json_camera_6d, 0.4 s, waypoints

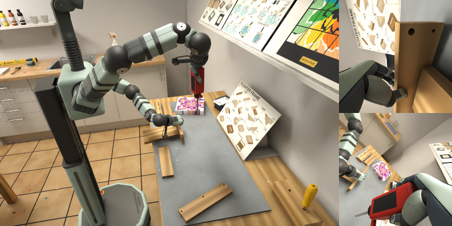R 103 -133 854, 9 81 58, 3 -59 81, 31, tips -7 17 100, 19 56 105, 6 65 106, -12 61 102. L 51 70 1291, 6 28 96, -95 31 -3, 12, tips 13 -26 104, 18 -50 106, 4 -51 105, -10 -42 100. Base. Camera 816, -7 -85 -53
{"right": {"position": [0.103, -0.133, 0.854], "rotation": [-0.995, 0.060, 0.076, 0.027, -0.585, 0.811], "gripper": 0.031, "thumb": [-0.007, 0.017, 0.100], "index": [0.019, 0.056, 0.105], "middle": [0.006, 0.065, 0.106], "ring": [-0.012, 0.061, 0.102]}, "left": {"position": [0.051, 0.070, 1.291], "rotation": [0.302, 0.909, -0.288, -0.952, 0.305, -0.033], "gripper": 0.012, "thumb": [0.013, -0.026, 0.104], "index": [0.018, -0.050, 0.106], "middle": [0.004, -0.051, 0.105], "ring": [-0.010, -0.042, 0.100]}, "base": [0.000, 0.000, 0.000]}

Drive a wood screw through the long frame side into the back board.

{"right": {"position": [0.103, -0.133, 0.854], "rotation": [-0.995, 0.064, 0.077, 0.025, -0.585, 0.811], "gripper": 0.016, "thumb": [0.015, 0.065, 0.077], "index": [0.017, 0.031, 0.093], "middle": [0.004, 0.044, 0.098], "ring": [-0.010, 0.054, 0.100]}, "left": {"position": [0.053, 0.075, 1.292], "rotation": [0.282, 0.916, -0.286, -0.959, 0.280, -0.048], "gripper": 0.000, "thumb": [0.020, -0.064, 0.082], "index": [0.016, -0.024, 0.093], "middle": [0.004, -0.040, 0.100], "ring": [-0.010, -0.041, 0.100]}, "base": [0.000, 0.000, -0.001]}
